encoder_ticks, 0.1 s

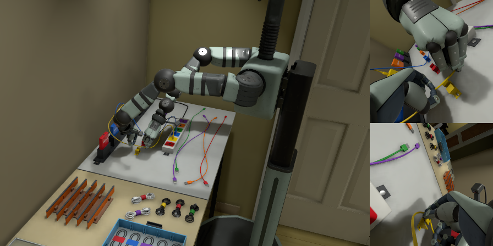R joints 90 -12 50 72 11 2 -102, 468 189 45, 34 4 -94, -12 99 1, 0, tips 14 36 105, 15 47 107, 5 38 53, -9 36 47. L joints 95 13 -8 60 -51 -28 -68, 538 195 31, -1 0 -100, -12 99 0, 0, tips 15 -33 91, 16 -44 92, 6 -38 53, -8 -36 47. Torso joints 768. Base. Camera -150 1527 945, 28 -84 -46, -93 -37 10
3068,1917,2617,2869,2178,2066,883,0,14,36,105,15,47,107,5,38,53,-9,36,47,3127,2194,1959,2727,1464,1725,1273,0,15,-33,91,16,-44,92,6,-38,53,-8,-36,47,768,0,0,2048

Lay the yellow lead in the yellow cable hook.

3050,1917,2603,2860,2163,2071,874,0,14,54,100,16,31,100,5,38,53,-9,36,47,3103,2191,1968,2707,1470,1730,1273,0,16,-40,87,17,-37,88,6,-37,53,-8,-35,48,768,0,0,2048
